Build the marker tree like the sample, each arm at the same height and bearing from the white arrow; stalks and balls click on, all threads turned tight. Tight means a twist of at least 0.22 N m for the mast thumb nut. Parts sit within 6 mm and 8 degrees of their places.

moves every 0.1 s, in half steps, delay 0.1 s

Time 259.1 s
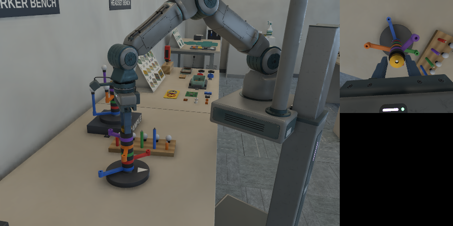C522 R465594452500600500444500583042e524499506

R501500502499384498500
R500500500498384501500
R500500500498382501500
R500500500500382500500
R500500500500384500500
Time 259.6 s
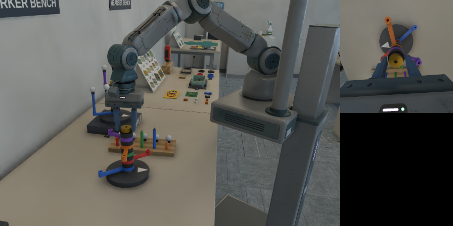C522 R465594452500600500401500487042e519502513

R500500500499384498500
R501498502499384498500
R501500502498382501500
R500500500498382501500
R500500500500384500500
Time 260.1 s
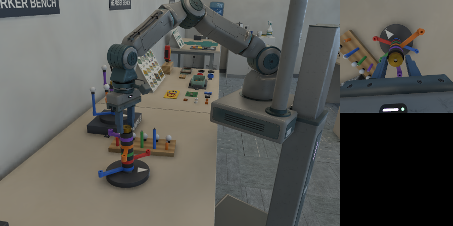C522 R465594453500600500467500406042e515507519

R500500500499392498500
R500500500499432498500
R501500502500476500500
hold
hold
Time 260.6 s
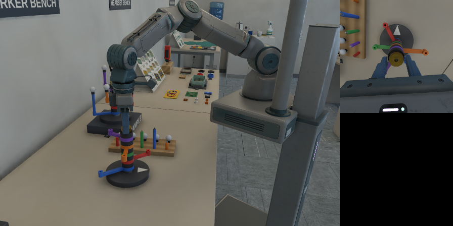C522 R465594453500600500519500402042e513510521

R500500500500524500460
R500500500500550500460
R500498500500580500468e507490494
R502498499501604502500
R502498499501616502500
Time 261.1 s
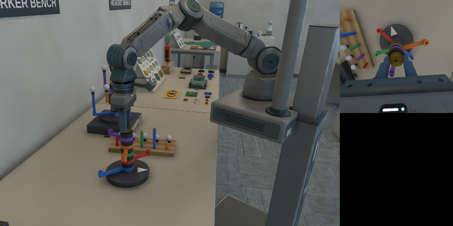C522 R465594453500600500463500407031e515507519

R501498498500618500500
R501498498502618499500
R499498496502618499500
R499500496502618499500
R499500496502616501500
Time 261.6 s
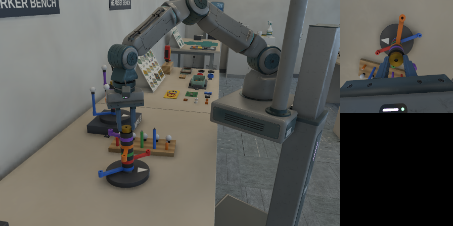C522 R465594453500600500400500492031e520502513

R496500495502616501500
R496500495500618500500
R496500495501618502500e515492479
R494500495501618502500
R494500495501618502500
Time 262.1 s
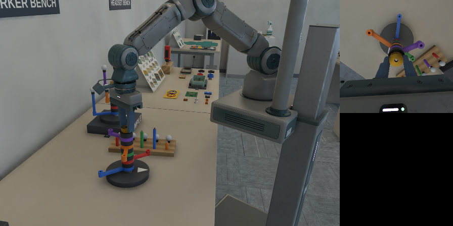C522 R466594453501600500448500585031e524499506

R493500496501618502500
R493500496501618502500
R493500498503618503500
R493500498503616503500
R494500500502616501500
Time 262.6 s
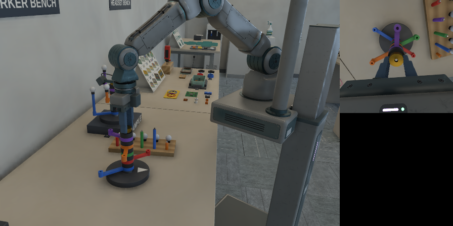C522 R466595452501600499552500585031e529497499

R494498502502618501500
R494498502502618501500
R494498502502618501500
R497498503504618501500
R497498503504618499500
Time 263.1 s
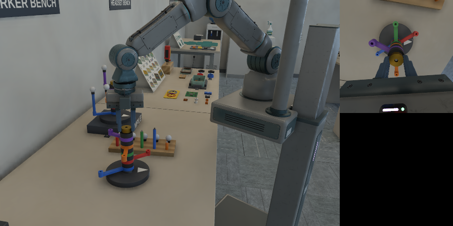C522 R466595452500600499600500491031e534497491

R499498502502610499500
R499498502502568499500
R501498502502524499500
hold
hold
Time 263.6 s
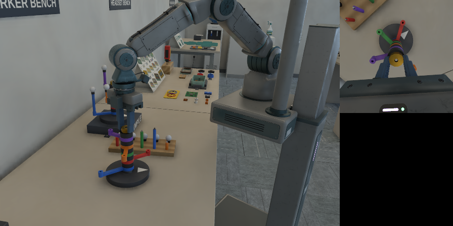C522 R465595452500600500581500442031e536498487

R501498502500476500511
R501500502500448500500
R501500502500420500500
R500500500500398500500
R500500500500390500500
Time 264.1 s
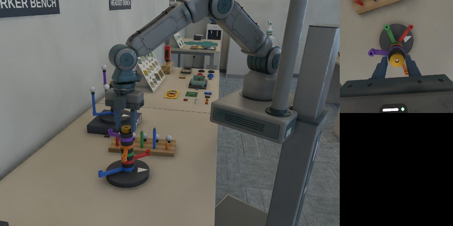C522 R465595452500600500600500495042e534497491

R500500500500388500500
R502500499500386500500
R502498501500386500500
R501498502499386498500
R499500502499388498500
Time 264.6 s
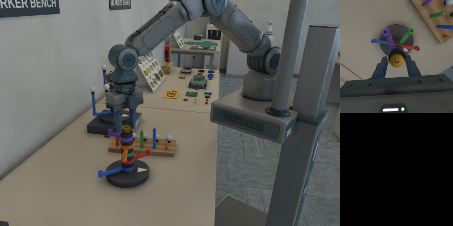C522 R465594452500600500553500585042e529497498

R500500500499388498500
R502500499500386500500
R500500500498386501500
R501500502498388499500
R501500502499388498500
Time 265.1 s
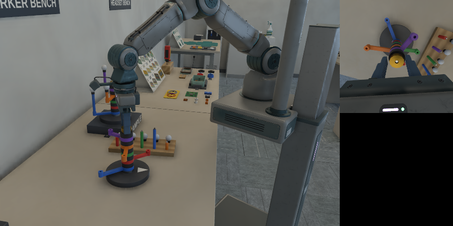C522 R465595452500600500451500587042e525499505

R500500500500386500500
R500500500500386500500
R501500502500388500500
R500500500498388499500
R500498500498386499500
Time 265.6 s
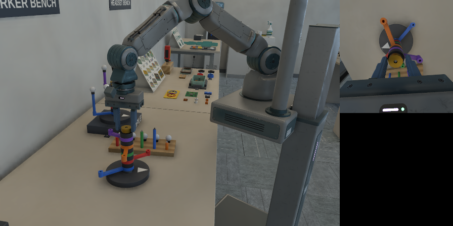C522 R465594452500600500400500499042e520502512

R501498502500386500500
R500500500500388500500e482520524
R500500500498388501500
R499500502498394501500
R502498499500434500500
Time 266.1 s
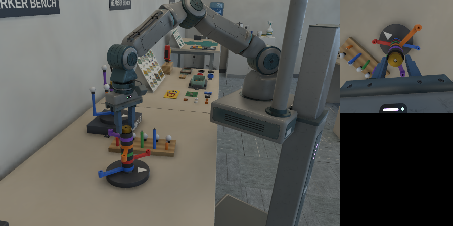C522 R464594453500600500451500413042e515506518

R502500499500476500500
R500500500
hold
hold
hold
R500500500500524500460
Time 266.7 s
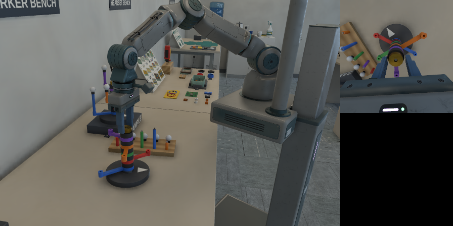C522 R465594453500600500460500408042e515507519

R500500500500552500460
R501500498500576500468
R501500498502594499500
R501500496502602499500
R501500496500604500500
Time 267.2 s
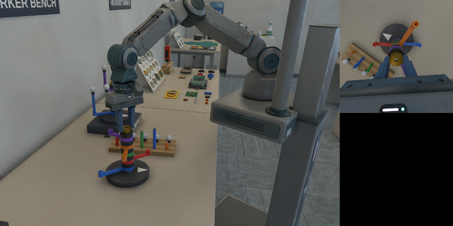C522 R465594453500600500419500441031e517504516

R498500494500604500500
R498500494500604500500
R496500495501606502500e511492480
R496502495501606502500
R496502495501604502500
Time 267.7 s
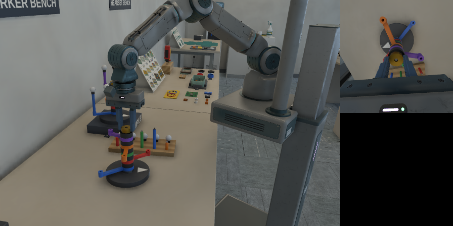C522 R466594453501600500410500543031e522500510

R494502493501604502500
R494502495501606502500
R493502496501600504500
R493502496503576503500
R493502496502552501500
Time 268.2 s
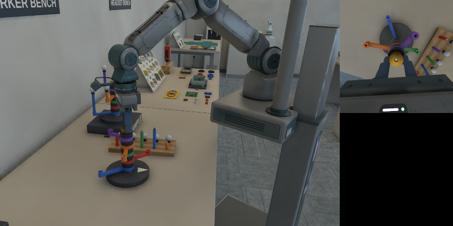C522 R466595453501600500481500598031e526498504

R493502498501540502500
R493502498501538502500
R493502498501538502500
R492502500501536502500
R492502500501536502500
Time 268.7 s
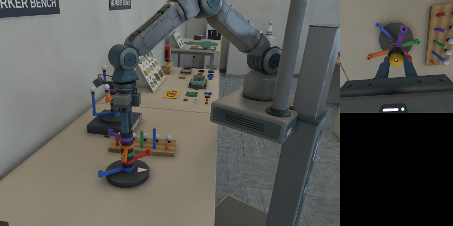C522 R466595452501600499518500598031e527497501

R492502500502538501500
R492502500502538501500
R492502500502538501500
R492502500502536501500
R492502502502536501500
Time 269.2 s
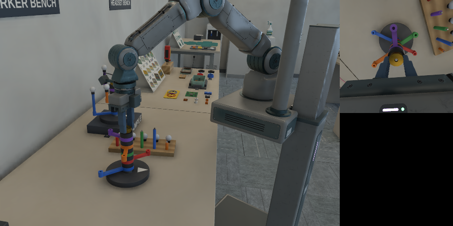C522 R466595452501600499551500586031e529497499

R494502500503538503500
R494502502502536501500
R494502502501526502500
R494502502501518502500
R494502502501514502500
